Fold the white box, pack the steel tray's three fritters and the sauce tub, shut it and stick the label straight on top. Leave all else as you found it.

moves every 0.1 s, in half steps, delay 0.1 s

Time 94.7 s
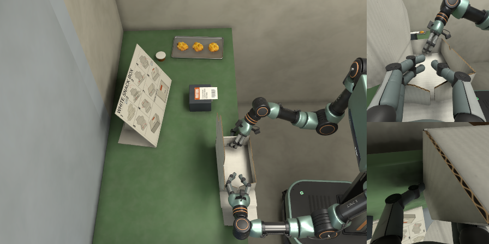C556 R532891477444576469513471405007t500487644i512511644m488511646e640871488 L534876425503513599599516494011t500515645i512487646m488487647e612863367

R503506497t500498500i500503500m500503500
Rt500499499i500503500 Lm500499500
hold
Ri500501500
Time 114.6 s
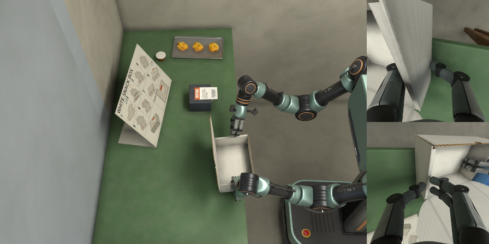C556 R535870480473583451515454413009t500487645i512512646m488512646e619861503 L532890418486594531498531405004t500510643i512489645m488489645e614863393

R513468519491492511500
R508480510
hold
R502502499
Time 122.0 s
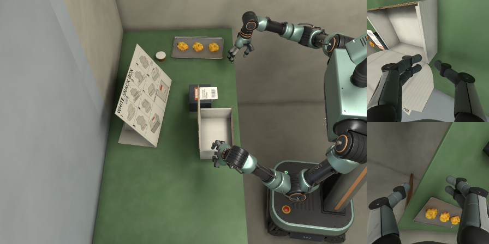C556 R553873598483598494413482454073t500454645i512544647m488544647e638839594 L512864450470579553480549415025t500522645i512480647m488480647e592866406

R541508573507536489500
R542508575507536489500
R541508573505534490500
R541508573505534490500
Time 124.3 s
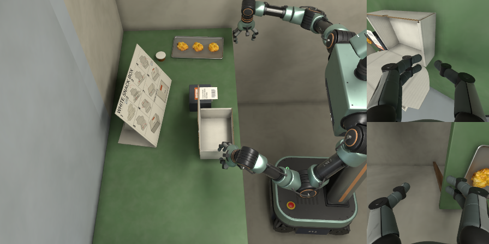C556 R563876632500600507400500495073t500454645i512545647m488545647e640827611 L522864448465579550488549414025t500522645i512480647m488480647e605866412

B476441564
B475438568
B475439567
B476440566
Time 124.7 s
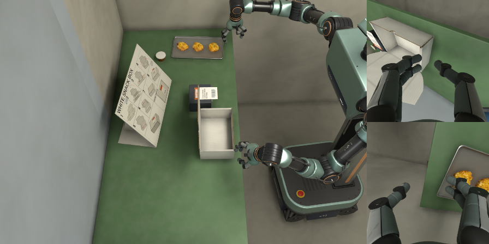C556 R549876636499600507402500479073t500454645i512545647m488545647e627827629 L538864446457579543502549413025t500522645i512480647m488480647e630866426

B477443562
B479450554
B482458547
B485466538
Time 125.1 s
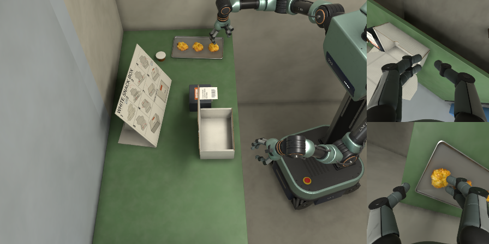C556 R533876636498600506408500461073t500454645i512545647m488545647e610827644 L557864449450579534518549415025t500522645i512480647m488480647e650866445

B489477527
B494488514
hold
hold
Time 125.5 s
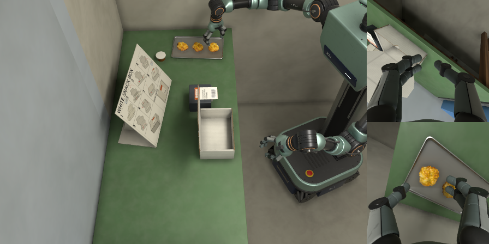C556 R523876635497600506412500452073t500454645i512545647m488545647e602827649 L567864451446579529527548417025t500522645i512480647m488480647e659866455

hold
hold
hold
hold
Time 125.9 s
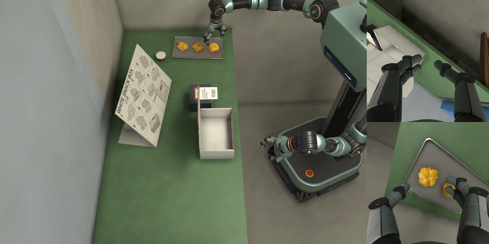C556 R523876634497600506412500452073t500454645i512545647m488545647e602827649 L567864450447579529527549417025t500522645i512480647m488480647e658866454

hold
R506500511500502500500
R507502521500504500500
hold
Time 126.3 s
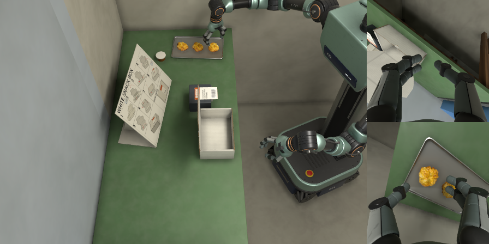C556 R524876635497600506412500452073t500454645i512545647m488545647e602826650 L567864450447579529527549417025t500522645i512480647m488480647e658866454

R504500505
hold
hold
R499522496t500501500
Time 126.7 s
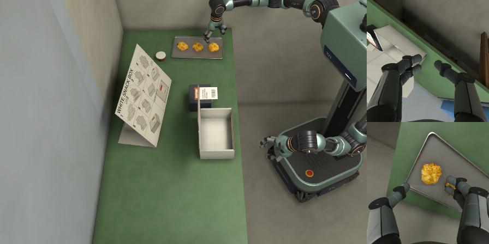C556 R524876638497600506411500454073t500454645i512545647m488545647e603824651 L567864450447579529527549417025t500522645i512480647m488480647e658866455

R494542496t500504500i500497500m500497500
R494552496
R495550497501500502500
R498548501i500498500m500498500
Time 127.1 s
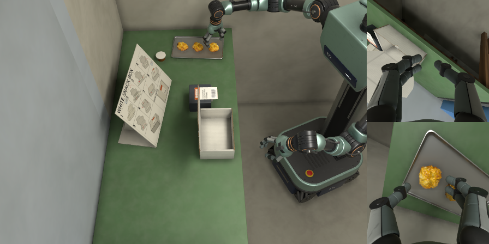C556 R523883637497600506411501453069t500457645i512543647m488543647e603830648 L567864450447579529527549417025t500522645i512480647m488480647e658866455

R501542502
R501526502
hold
hold
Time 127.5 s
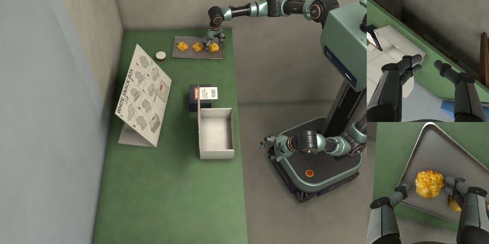C556 R522891637497600506412500453066t500458645i512541646m488541647e603835645 L567864450447579529527549417025t500522645i512480647m488480647e658866455

Rt500504500i500496500m500496500
Rt500512500i500488500m500488500
Rt500512500m500488500
Rt500512500i500488500m500488500
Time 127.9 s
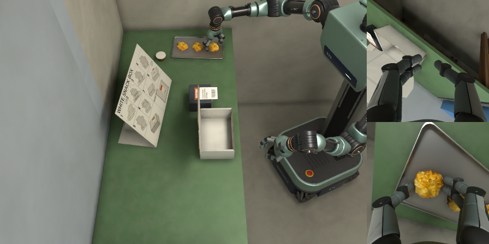C556 R522891637496600506412499453053t500465646i512536646m488534647e603835645 L567864450447579529527549417025t500522645i512480647m488480647e658866455

Rt500511500i500488500m500489500
Rt500505500i500489500m500494500
Rt500506499i500495500m500494499
Rt500501499i500494500m500495499
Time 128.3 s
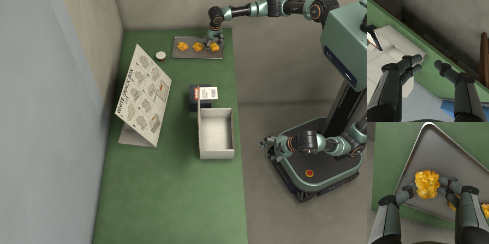C556 R522891637496600506411499453037t500472646i512527647m488525647e603835645 L567864450447579529527549417025t500522645i512480647m488480647e658866455

hold
hold
Rt500501500i500497500m500499500
Rt500505499i500497499m500497499
Rt500506499i500496499m500496499
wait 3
R503486501t500504499m500496499
R503470497500498500500
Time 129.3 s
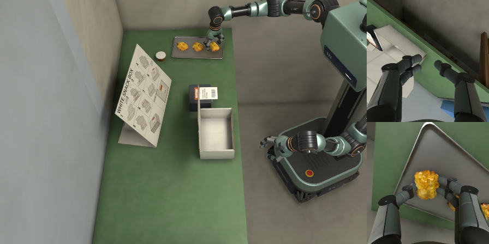C556 R522891637496600506411500454035t500473646i512526647m488524647e603835645 L567864450447579529527549417025t500522645i512480647m488480647e658866455

R501460483500494500500t500504499i500496499
R498462461501490502500
R492464431499486504500t500504499
R491466408496482508500
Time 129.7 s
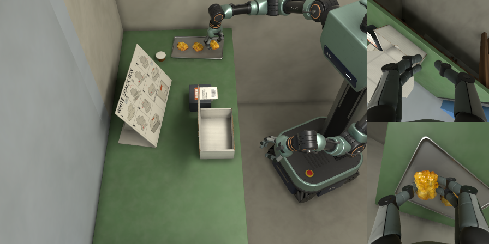C556 R522883632495600506414499449033t500474646i512525646m488523647e602833645 L567864451447579529527549417025t500522645i512480647m488480647e658866455

R489468398496478508500
R489472398497478509500
R488476394495478510500
R490476394493478511500
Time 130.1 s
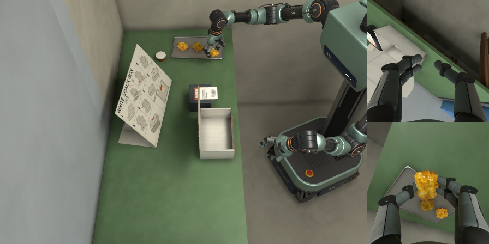C556 R519877610488599502423492436032t500474645i512524646m488523647e598840636 L567864450447579529527549417025t500522645i512480647m488480647e658866455

R490476394494478513500
R489476396494478513500
R488478394492478513500
R488478394492480513500
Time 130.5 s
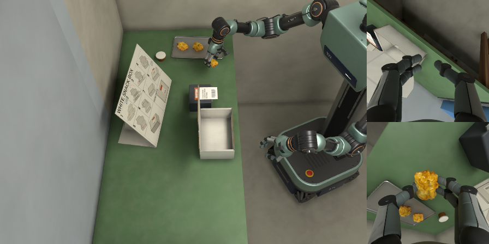C556 R516872587480598495436483425032t500474645i512524646m488523646e594849621 L567864450447579529527549417025t500522645i512480647m488480647e658866455

R488478394494480513500
R489478396493478511500
R490482394494478508500
R491486396496480508500
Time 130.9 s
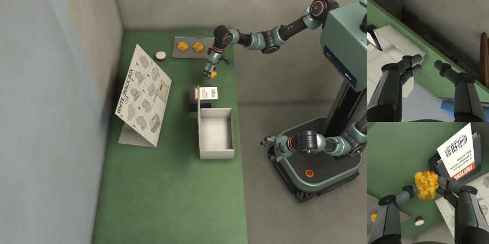C556 R513867564473595486450474418032t500474645i512524646m488522646e590854601 L567864450447579529527549417025t500522645i512480647m488480647e658866455

R492490393497480505500
R493492391501480504500
R493496391503482501500
R494500392503482501500
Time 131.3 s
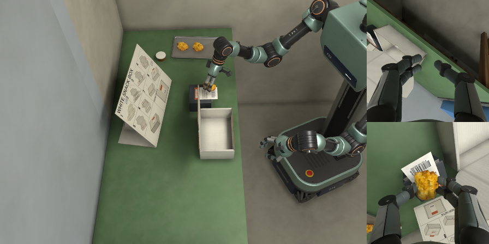C556 R511865541473595482463472411032t500474645i512524646m488522646e589853579 L567864450447579529527549417025t500522645i512480647m488480647e658866455

R495504390504480501500
R496506394506480500500
R496508394506482500500
R496512392505482503500
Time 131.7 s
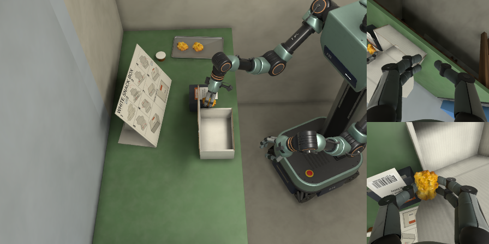C556 R509866518476595482476476406032t500474645i512524646m488522646e588847560 L567864450447579529527549417025t500522645i512480647m488480647e658866455

R496514394506480504500
R496516398506480504500
R499516408506484504500
R500516418504486505500
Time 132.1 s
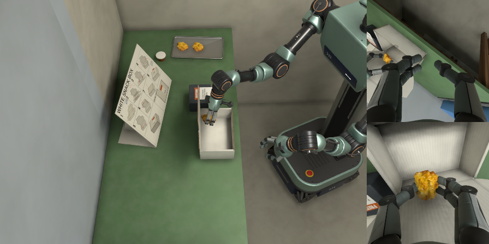C556 R508869496477596483490481402032t500474645i512524646m488522646e588836546 L567864450447579529527549417025t500522645i512480647m488480647e658866455

R500518430502486506500
R499524446501488504500
R500544468501494502500
R498562488
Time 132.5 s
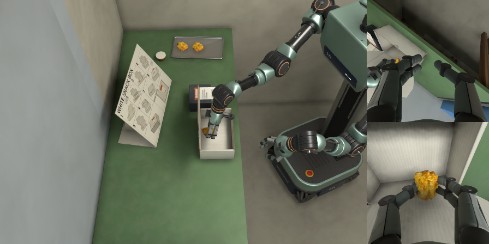C556 R508873481476596483499483401032t500474645i512524646m488522646e586825539 L567864450447579529527549417025t500522645i512480647m488480647e658866455

R498568501
R497560503499500503500
R499546504
R503534503499500503500
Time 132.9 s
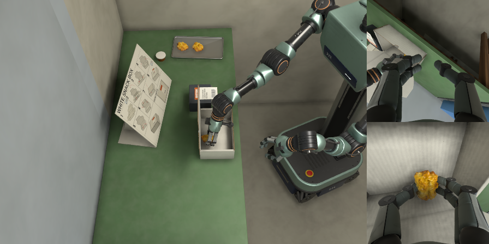C556 R507887481475595484500483401032t500474645i512524646m488522646e585822539 L567864450447579529527549417025t500522645i512480647m488480647e658866455

R503516501t500500499i500501500m500501500
R503502501t500493500i500507500m500508500
R502468499499500498500t500490500i500511500m500513500
R504444501501500497500t500491500i500510500m500512500
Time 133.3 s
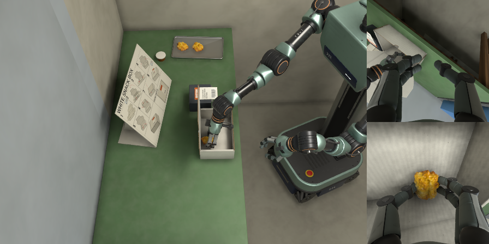C556 R507890481474595483500482402037t500472645i512527646m488525647e585823540 L567864450447579529527549417025t500522645i512480647m488480647e658866455

R506432506m500507500
R506438519501500497500i500503500
R502456544503500495500i500501500
R498468570503500495500
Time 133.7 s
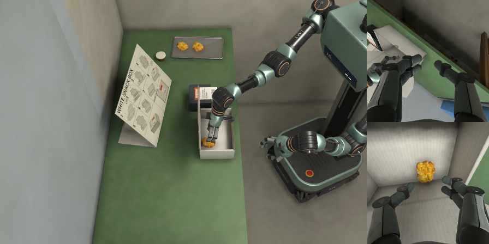C556 R508876483476596484499483401056t500463645i512536646m488536647e586826539 L567864450447579529527549417025t500522645i512480647m488480647e658866455

R499476591504500494500
R500478603504500494500t500498500i500502500m500502500
R501480605503498495500
R500486609503498495500
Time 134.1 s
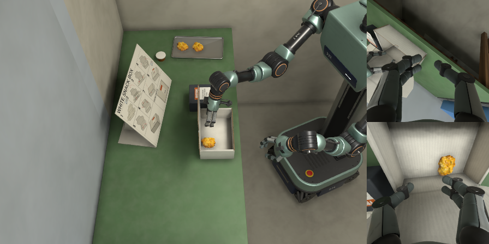C556 R508871500479597486499485401057t500462645i512536646m488536647e586835547 L567864450447579529527549417025t500522645i512480647m488480647e658866454

R500490608
R499494612
R498498608
R499502610502500499500t500498500i500502500m500503500
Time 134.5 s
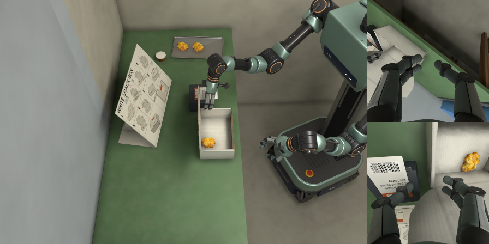C556 R507868526481597486500486401059t500461645i512538646m488537647e585844560 L567864450447579529527549417025t500522645i512480647m488480647e658866454

R496504609
R493506608502500499500m500502500
R493508608504500499500
R492510610503500497500
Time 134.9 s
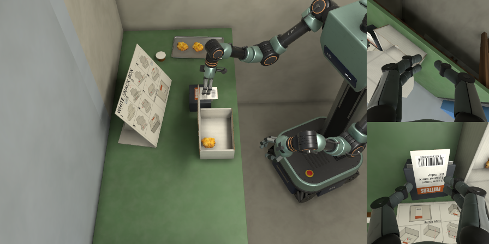C556 R506869549481597488500487401063t500460645i512539646m488540647e584848577 L567864450447579529527549417025t500522645i512480647m488480647e658866454

R492510608505500496500
R492510610504500494500t500498500i500503500m500502500
R493510608504502494500
R494508609506502494500
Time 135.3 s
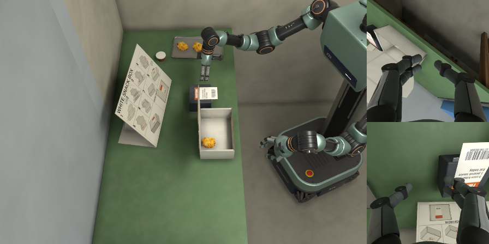C556 R504871572485598491499490400065t500459645i512541646m488540647e583847595 L567864450447579529527549417025t500522645i512480647m488480647e658866454

R494510609506502494500
R495510607506500494500
R497510606505500496500
R497508611505502496500t500496500i500503500m500504500
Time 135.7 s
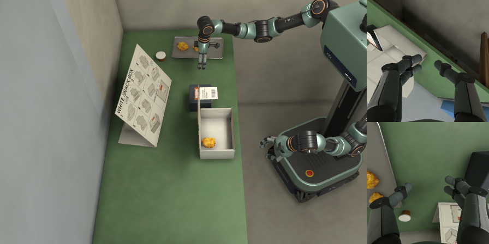C556 R503873595489599495498495400067t500458645i512542646m488541647e583843610 L567864450447579529527549417025t500522645i512480647m488480647e658866454

R497508611505502496500
R498508608505502496500
R499508606
R500506608504502499500
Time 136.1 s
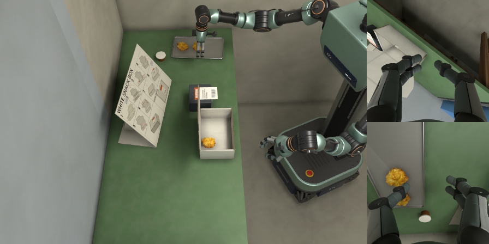C556 R502875619492600498497498400073t500454645i512544646m488545647e583837622 L567864450447579529527549417025t500522645i512480647m488480647e658866454

R500506597
R500506578504500501500
R501504548
R502502518502500499500
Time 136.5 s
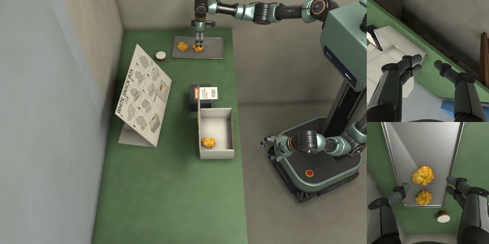C556 R502876638493600500496500400074t500454645i512544646m488545647e584831629 L567864450447579529527549417025t500522645i512480647m488480647e658866454

hold
hold
R499522504
R497546509
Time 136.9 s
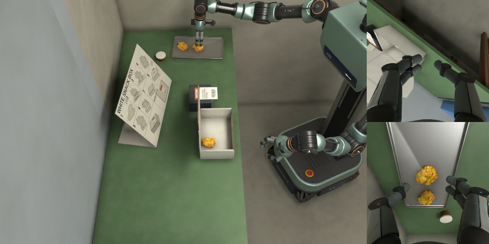C556 R501876639493600500496500400074t500454645i512544646m488545647e584830629 L567864450447579529527549417025t500522645i512480647m488480647e658866455

R497556509
R496550506
R497546505
R499538503
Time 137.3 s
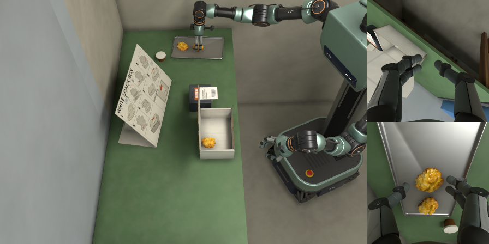C556 R500888640493600500496500400074t500454645i512544646m488545647e583832626 L567864450447579529527549417025t500522645i512480647m488480647e658866455

R500524500
hold
hold
Rt500505500i500495500m500496500
Rt500513500i500487500m500488500
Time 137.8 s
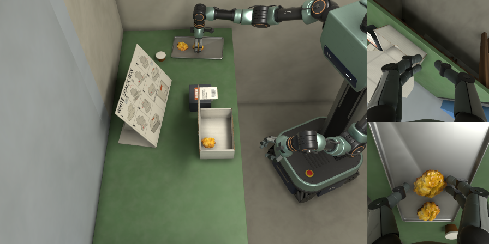C556 R500891641493600500496500400074t500454645i512545646m488545647e582832625 L567864450447579529527549417025t500522645i512480647m488480647e658866455

Rm500488500
Rt500512500i500488501m500488500
Rt500501500i500500501m500499500
Rt500504499i500497500m500497499
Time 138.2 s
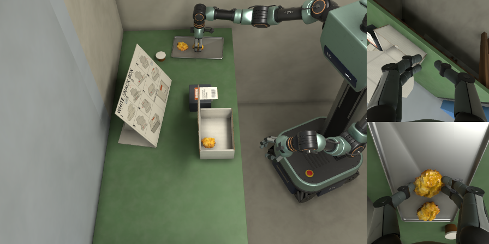C556 R500891640493600500496500400052t500466645i512535646m488534647e582832625 L567864450447579529527549417025t500522645i512480647m488480647e658866455

Rt500504499i500496499m500497499
hold
Ri500496500
hold
Rt500503500
R503500501m500497500
R503486501
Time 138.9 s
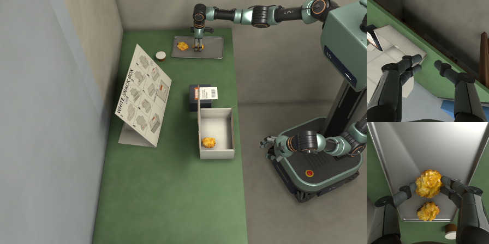C556 R500891640493600500496500400047t500468645i512533646m488532646e582832625 L567864450447579529527549417025t500522645i512480647m488480647e658866455

R501470497t500503500i500497500m500497500
R500460481m500497500
R501458460t500504500i500497500m500497500
R502460430499500503500m500497500
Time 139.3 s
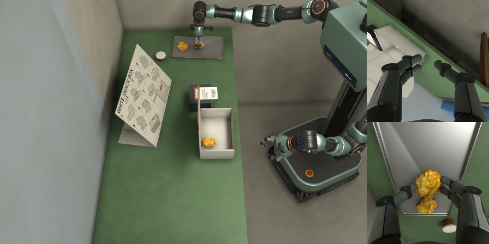C556 R500885638493600500496500400045t500469645i512531646m488531646e582832626 L567864451447579529527549417025t500522645i512480647m488480647e658866455

R501464407497498503500t500504499i500497499
R501466394497498505500t500504499i500496499m500496499
R502470392497498505500
R505474395497500505500i500497500
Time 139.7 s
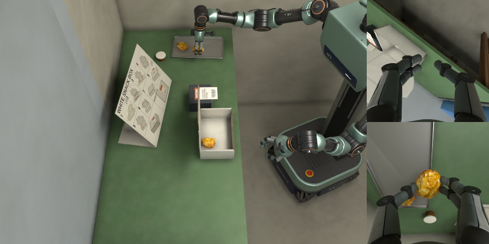C556 R500877618490599499497499400042t500471645i512530646m488530646e583836622 L567864450447579529527549417025t500522645i512480647m488480647e658866455

R505476395497500505500m500497500
R507476392496498508500
R508476390495498510500t500504499
R509480394494500508500
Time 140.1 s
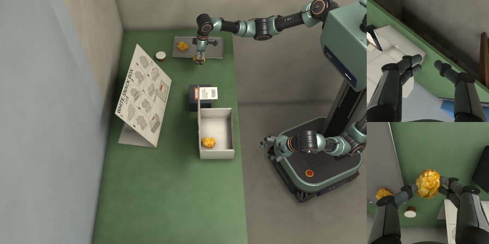C556 R500872596485599497498497400041t500471645i512529646m488529646e582842612 L567864450447579529527549417025t500522645i512480647m488480647e658866455

R511480393494500508500
R513480393494500508500i500497500
R513482394494500508500
R515484392494500508500m500497500
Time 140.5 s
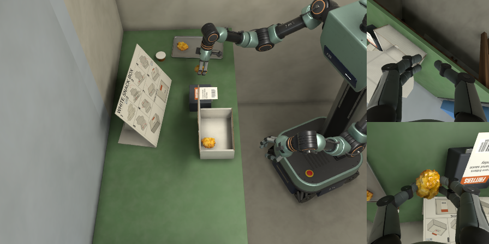C556 R502868576479598494498493400040t500472645i512529646m488529646e583847599 L567864450447579529527549417025t500522645i512480647m488480647e658866455

R517486391496500508500
R520490390497500505500
R522494394
R521498392499502498500t500504499m500497499
